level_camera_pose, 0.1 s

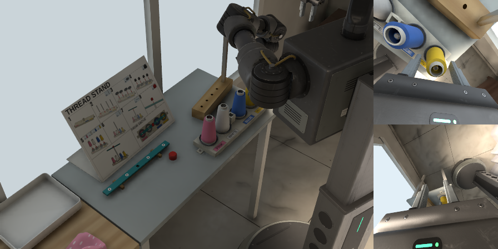R 490 982 1722, 0 100 0, 65 0 -76, 38. L 263 1198 1527, -17 98 3, 17 0 99, 70. Camera 1309, 0 68 74, 100 0 0
R622746681500600500565500424038 L566800632483598503517500599070

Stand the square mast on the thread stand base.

L565790632484599503514500599069
